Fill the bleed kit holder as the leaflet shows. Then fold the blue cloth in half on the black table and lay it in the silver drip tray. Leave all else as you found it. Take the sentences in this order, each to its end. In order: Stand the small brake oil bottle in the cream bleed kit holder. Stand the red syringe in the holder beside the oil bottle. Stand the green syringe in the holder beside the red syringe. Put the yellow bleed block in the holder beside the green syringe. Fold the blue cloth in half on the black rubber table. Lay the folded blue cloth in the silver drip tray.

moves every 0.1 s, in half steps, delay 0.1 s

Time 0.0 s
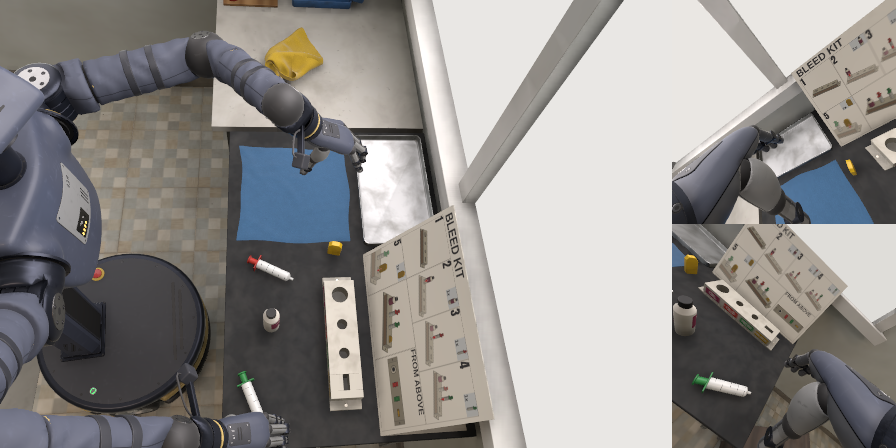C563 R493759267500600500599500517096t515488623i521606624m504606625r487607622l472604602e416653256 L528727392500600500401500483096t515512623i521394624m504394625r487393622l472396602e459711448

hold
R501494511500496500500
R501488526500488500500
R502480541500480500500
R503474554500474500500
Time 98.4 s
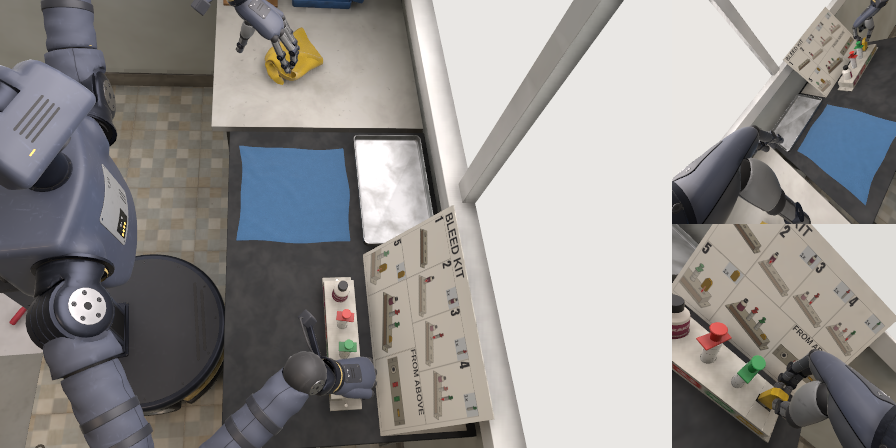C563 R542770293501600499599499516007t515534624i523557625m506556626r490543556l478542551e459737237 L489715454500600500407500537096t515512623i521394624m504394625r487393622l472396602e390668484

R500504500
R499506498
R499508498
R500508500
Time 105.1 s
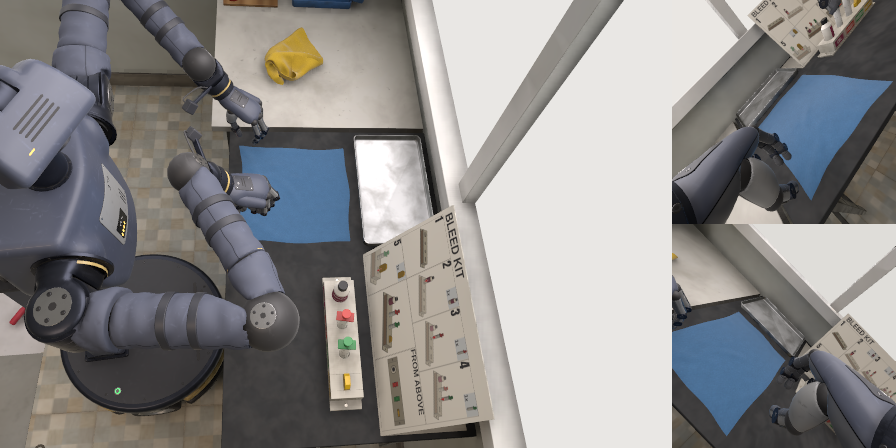C563 R485751382505600500596495528030t515524624i523569625m506570625r490541566l478539559e501700302 L478776444504600499405504530030t515475624i524431625m506431625r490460566l479461559e394695497

R481592516 L505536491e499568512
R491594504 L502532495
R499590498 L501526497
R501578497 L502518499
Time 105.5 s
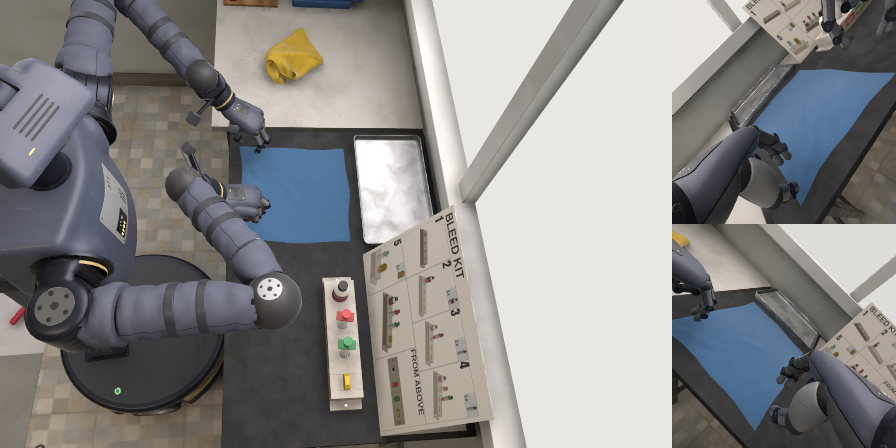C563 R482771385504600501596495529030t515524624i523569625m506570625r490541566l478539559e501706312 L479784442505600498404505529030t515475624i524431625m506431625r490460566l479461559e395709500

R500564500e502554504 L500512500
R498548501e499544503 L499508498
R498534501 L499504498
R500520500 L500502500
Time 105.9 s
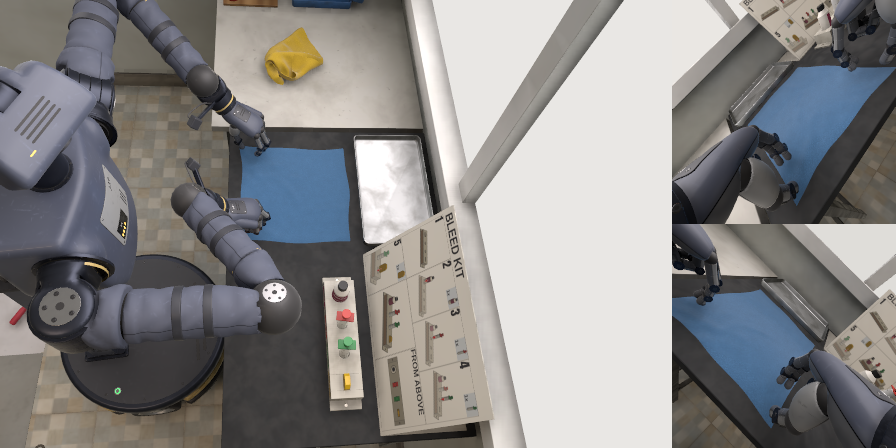C563 R482784385504600502596496529030t515524624i523569625m506570625r490541566l478539559e502718313 L479786442505600498405505529030t515475624i524431625m506431625r490460566l479461559e396710500

R501510497
hold
hold
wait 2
Le496512502
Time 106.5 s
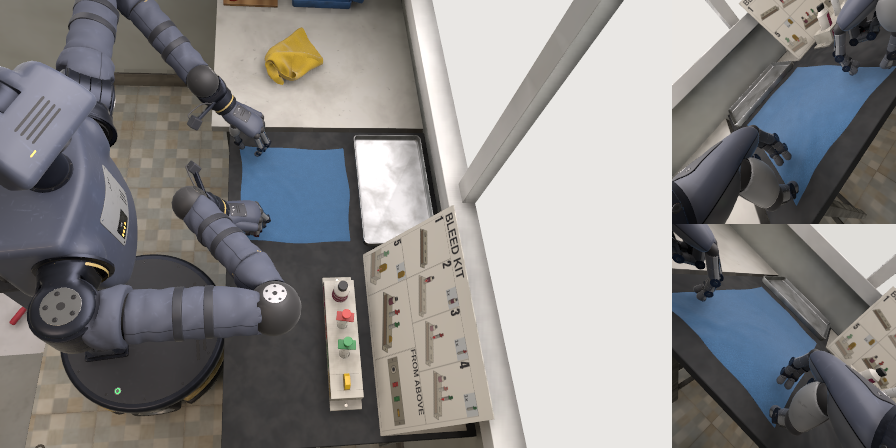C563 R482786385504600502596495529030t515524624i523569625m506570625r490541566l478539559e502720313 L479786442505600498405505529030t515475624i524431625m506431625r490460566l479461559e397710500

R500500500 Le491524500
Le490520502
Le495516503
Le496512502
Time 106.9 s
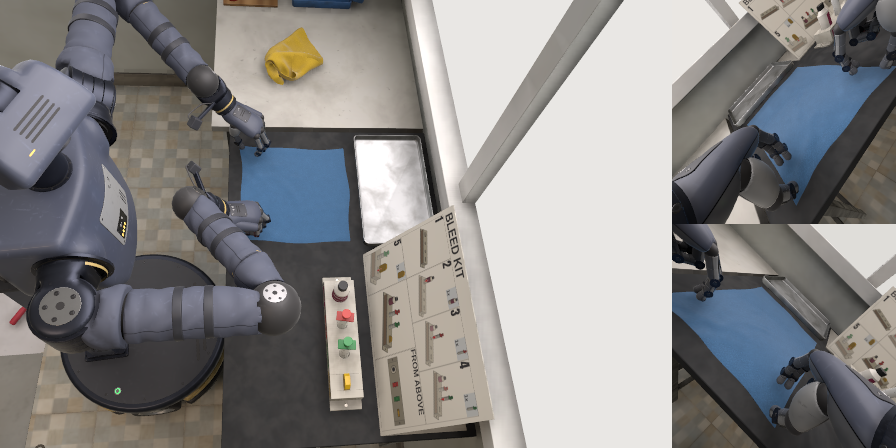C563 R482786385504600502596495529030t515524624i523569625m506570625r490541566l478539559e502720313 L479786442505600498405505529030t515475624i524431625m506431625r490460566l479461559e395714500

hold
hold
hold
L496498502495494498500
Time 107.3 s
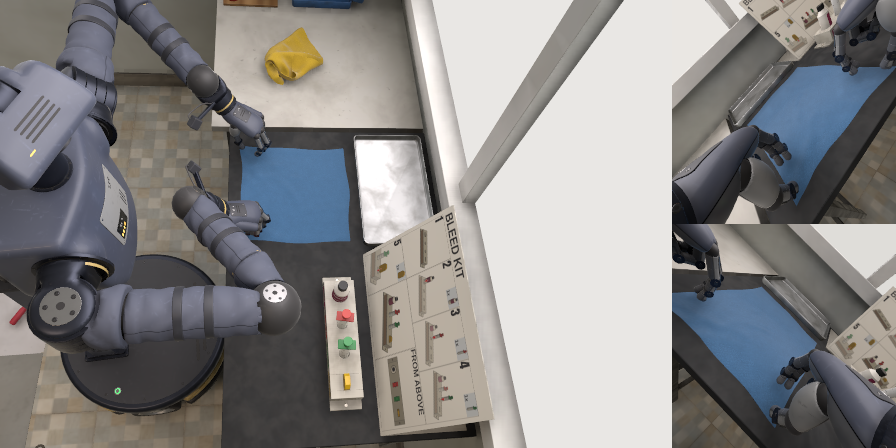C563 R482786385504600502596495529030t515524624i523569625m506570625r490541566l478539559e502720313 L479786442505600498405505529030t515475624i524431625m506431625r490460566l479461559e394715500

L495496503488486497500
L492496502483484497500
L493496503486488498500
L496498502493494499500
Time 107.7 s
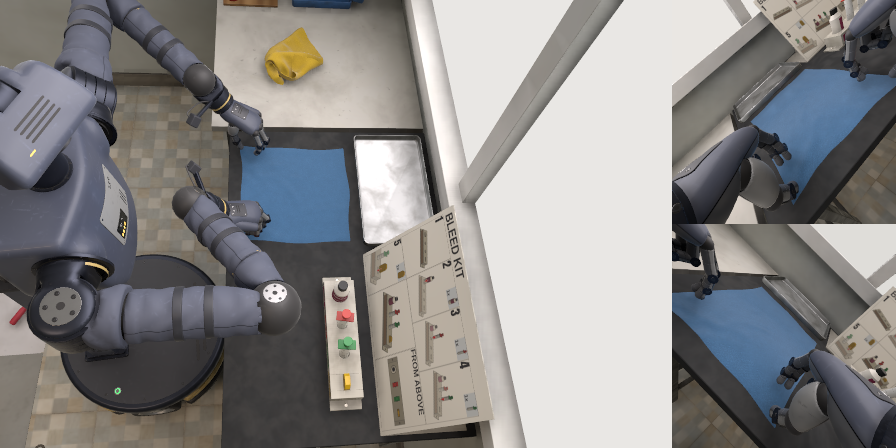C563 R482786385504600502596495529030t515524624i523569625m506570625r490541566l478539559e502720313 L478786442507599491403509521030t515475624i524431625m506431625r490460566l479461559e387723499

hold
hold
hold
hold
